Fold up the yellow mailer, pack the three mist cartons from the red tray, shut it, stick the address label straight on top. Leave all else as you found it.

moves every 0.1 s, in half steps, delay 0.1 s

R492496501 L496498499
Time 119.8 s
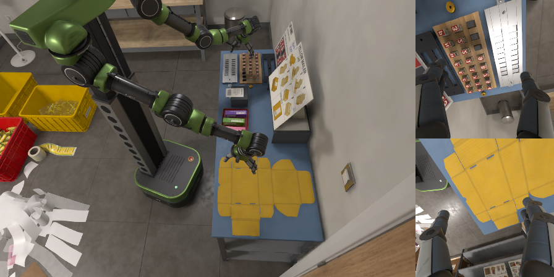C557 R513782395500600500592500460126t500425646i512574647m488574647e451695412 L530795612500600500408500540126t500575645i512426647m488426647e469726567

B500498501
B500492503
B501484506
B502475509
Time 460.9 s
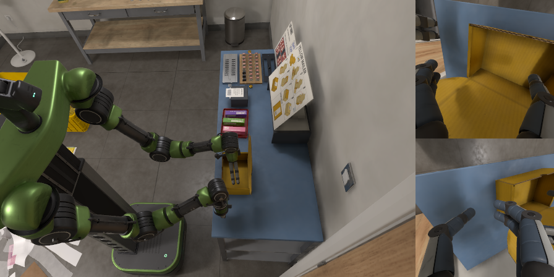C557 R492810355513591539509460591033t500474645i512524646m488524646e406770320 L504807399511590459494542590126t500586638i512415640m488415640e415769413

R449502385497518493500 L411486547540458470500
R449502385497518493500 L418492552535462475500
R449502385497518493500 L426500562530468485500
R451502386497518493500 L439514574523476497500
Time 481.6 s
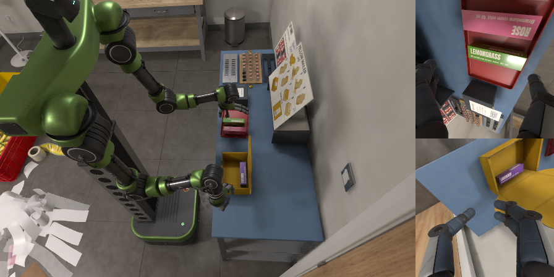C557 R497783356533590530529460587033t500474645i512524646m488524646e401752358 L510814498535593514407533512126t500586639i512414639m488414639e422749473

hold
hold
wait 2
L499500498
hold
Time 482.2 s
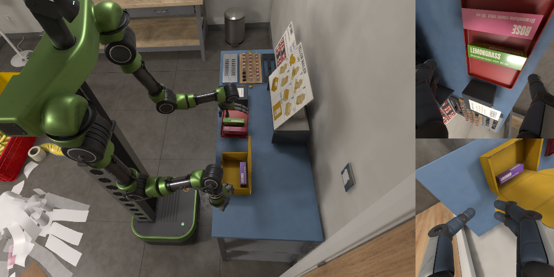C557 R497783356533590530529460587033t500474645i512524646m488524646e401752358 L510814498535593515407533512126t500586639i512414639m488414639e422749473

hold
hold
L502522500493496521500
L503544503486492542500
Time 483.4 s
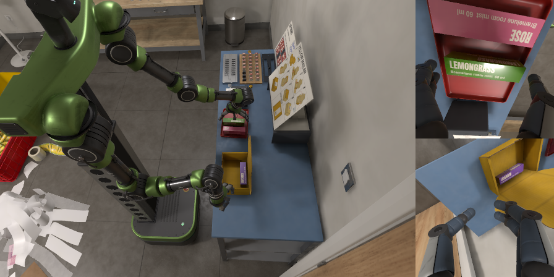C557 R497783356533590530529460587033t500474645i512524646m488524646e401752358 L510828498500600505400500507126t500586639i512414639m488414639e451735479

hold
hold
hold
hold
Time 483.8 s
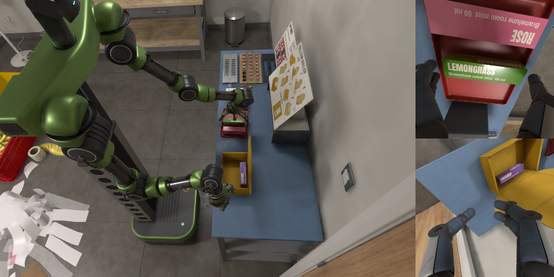C557 R497783356533590530529460587033t500474645i512524646m488524646e401752358 L510830498500600505400500507126t500586639i512414639m488414639e452734479

hold
hold
hold
hold
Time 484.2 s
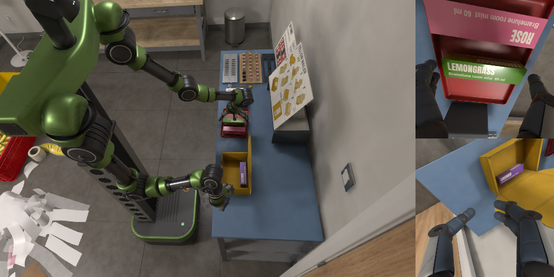C557 R497783356533590530529460587033t500474645i512524646m488524646e401752358 L510830498500600505400500507126t500586639i512414639m488414639e452734479

Lt500495503i500507504m500506504
Lt500490506i500512507m500512507
Lt500490507m500512507
Lt500491504i500510504m500512504
Lt500490502i500510502m500510502
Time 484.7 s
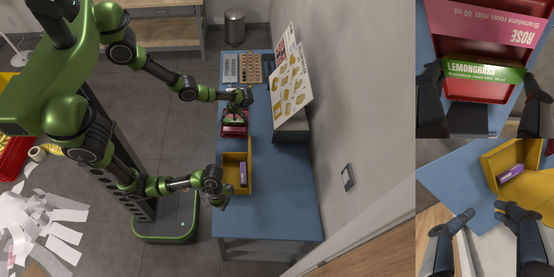C557 R497783356533590530529460587033t500474645i512524646m488524646e401752358 L510829498500600505400500507126t500578644i512424645m488424646e452734479

Lt500498501i500499500m500500501
Lt500494503i500500501m500501501
Lt500492504i500504502m500504502
L496492499501500494500m500506502
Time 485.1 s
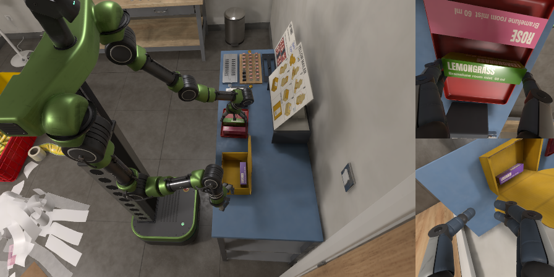C557 R497783356533590530529460587033t500474645i512524646m488524646e401752358 L510829498500600505400500507126t500576645i512424645m488425646e452734479

L496482499502502482500t500490504i500510504m500509504
L494468501503504470500t500489504i500510504m500510504
L492446500504504466500m500510503
L490424500504504466500t500490503i500511504m500507502
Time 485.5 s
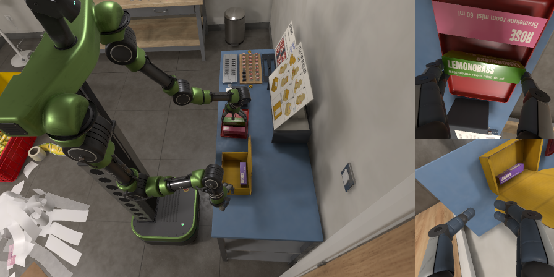C557 R497783356533590530529460587033t500474645i512524646m488524646e401752358 L510827498511599506401510508126t500573646i512425646m488430648e444740478

L473416500504520472500i500513504m500500499
L452422501509544479500
L434432503512564491500
L424438501514574501500i500512504m500499500
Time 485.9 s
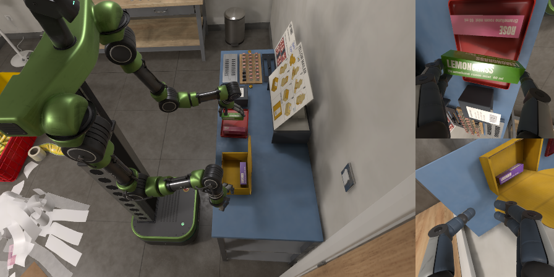C557 R497783356533590530529460587033t500474645i512524646m488524646e401752358 L506814499527596506406525523126t500572646i512424646m488433648e425748474

L436452475519566507500
L459468439523552507500
L484484404515548506500
L498492387501552506500
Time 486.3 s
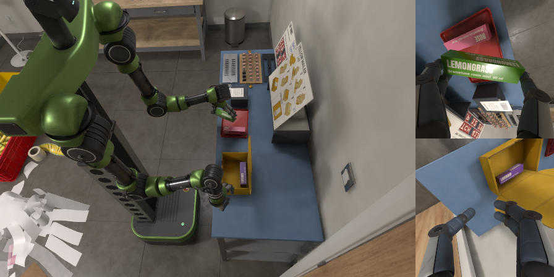C557 R497783356533590530529460587033t500474645i512524646m488524646e401752358 L496806493526596507420518558126t500572646i512424646m488432648e410751470

L502498379498552508500
L501498375505546503500
L501498375505544503500i500514505m500499500
L501498375498550508500
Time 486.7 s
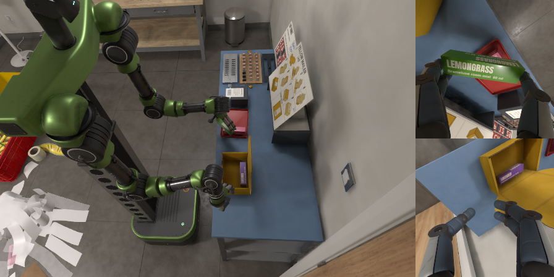C557 R497783356533590530529460587033t500474645i512524646m488524646e401752358 L497806473524597502439514578126t500572646i512424646m488432648e408752468

L502498377495552511500
L505496376497552512500
L505496376502548511500
L503496375506546510500
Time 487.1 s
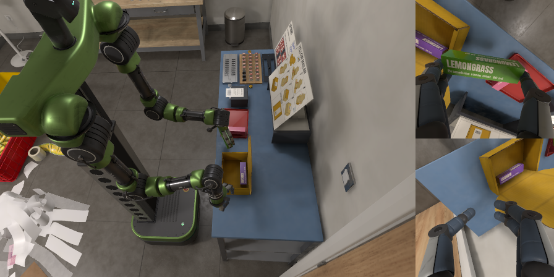C557 R497783356533590530529460587033t500474645i512524646m488524646e401752358 L497806452518598495464511592126t500572646i512424646m488432648e410751465

L511498375508540508500
L521500377511534507500
L534502381510528509500
L542504382509526514500t500493502i500516505m500498499
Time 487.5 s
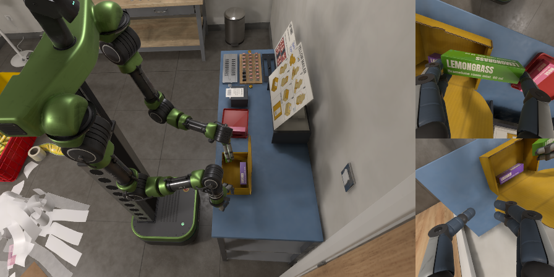C557 R497783356533590530529460587033t500474645i512524646m488524646e401752358 L500806431512599497485505599126t500572646i512424646m488432648e418749458

L546504381507526514500
L546502383504528509500
L533500411501522502500
L516498448
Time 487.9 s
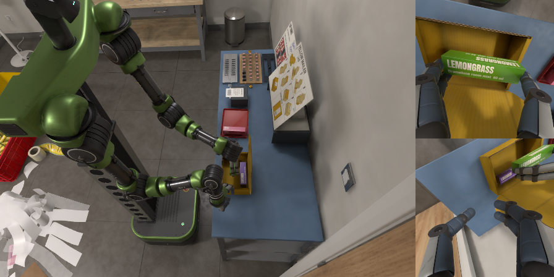C557 R497783356533590530529460587033t500474645i512524646m488524646e401752358 L507807411505600501501499600126t500572646i512425646m488432648e433742444

L504498482498504500500
hold
hold
hold
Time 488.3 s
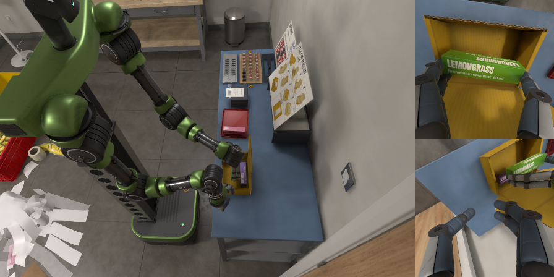C557 R497783356533590530529460587033t500474645i512524646m488524646e401752358 L509807407505600500504500600126t500572646i512425646m488431648e436739440

hold
L498498501
L498498501
L499500504
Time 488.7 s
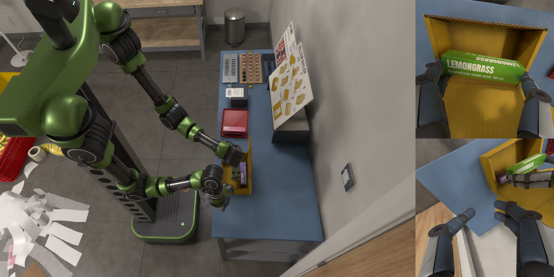C557 R497783356533590530529460587033t500474645i512524646m488524646e401752358 L509807407505600500504500600126t500572646i512425646m488431648e436739440

hold
hold
hold
L500524502
L500550502
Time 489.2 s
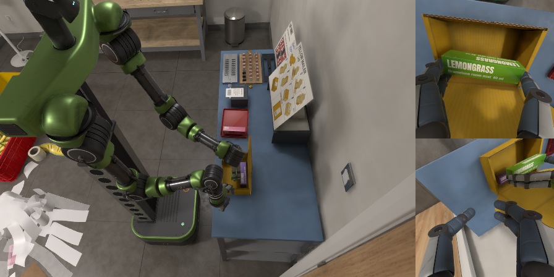C557 R497783356533590530529460587033t500474645i512524646m488524646e401752358 L509807407505600500504500600126t500572646i512425646m488431648e436739440

L500574502
L500580502
L500576502
L498568501
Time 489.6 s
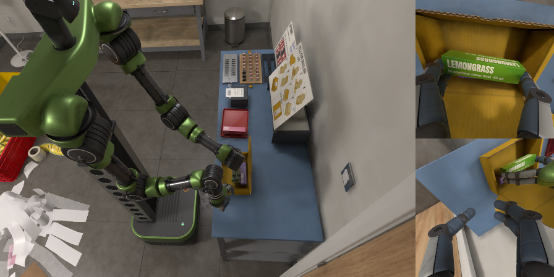C557 R497783356533590530529460587033t500474645i512524646m488524646e401752358 L510818407505600500504500600126t500572646i512425646m488431648e439737439

L498556501
L498540501
L498522501
hold
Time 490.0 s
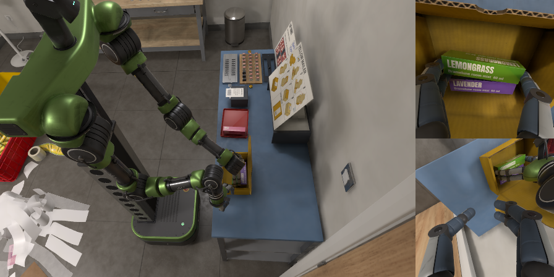C557 R497783356533590530529460587033t500474645i512524646m488524646e401752358 L510828407505600500504500600126t500572646i512425646m488431648e444733435

hold
hold
Lt500494502i500511504
L498500501t500498501i500504502m500499500
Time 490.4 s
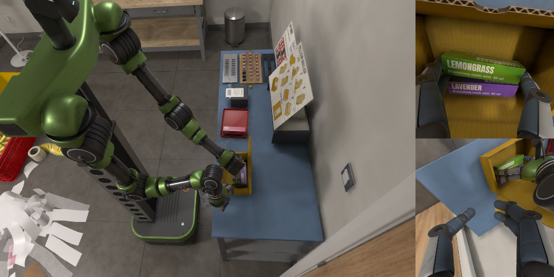C557 R497783356533590530529460587033t500474645i512524646m488524646e401752358 L510829407505600499504501600126t500573646i512425646m488431648e444733435

Lt500501500i500499500
Lt500502500i500498499m500498500
Lt500503499i500498498m500496499
Lt500504498i500497497m500495498
Lt500512493i500489492m500486492
Lt500510494i500491494
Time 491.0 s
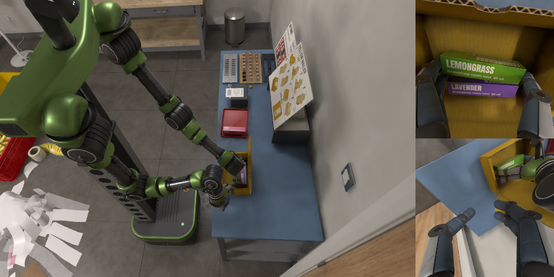C557 R497783356533590530529460587033t500474645i512524646m488524646e401752358 L510830407505600500504500600126t500578644i512421643m488426646e444732435

Li500495498
Li500500501
L498494501
L500472502
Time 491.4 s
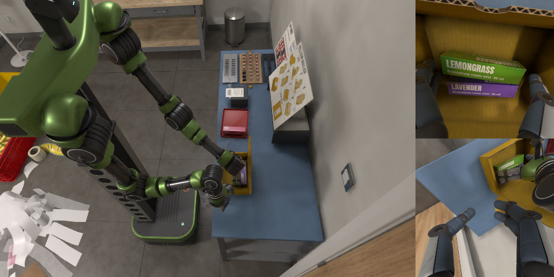C557 R497783356533590530529460587033t500474645i512524646m488524646e401752358 L510830407505600500504500600126t500587639i512414639m488415640e444732435

L498442501
L498412501
L496394507
L498400526
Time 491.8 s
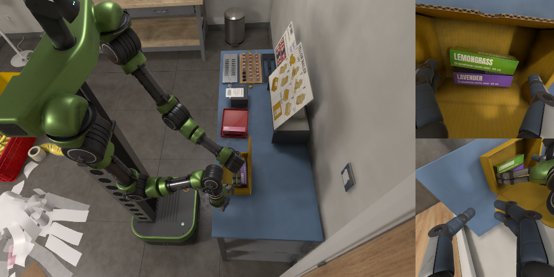C557 R497783356533590530529460587033t500474645i512524646m488524646e401752358 L510820407505600500504500600126t500587638i512415640m488415640e440736438

L500418551
L501446582
L502468607500498500500
L501488617497484497500
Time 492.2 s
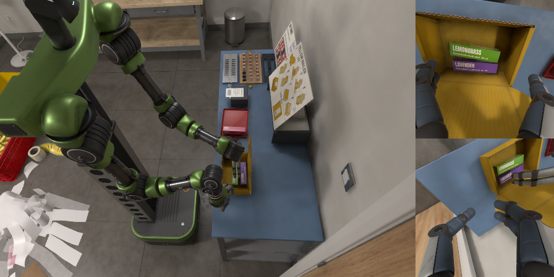C557 R497783356533590530529460587033t500474645i512524646m488524646e401752358 L510807416505600499504500600126t500587638i512415640m488415640e435741444

L500498615494466492500
L497506608491448488500
L497510602487436485500
L495514600485428484500
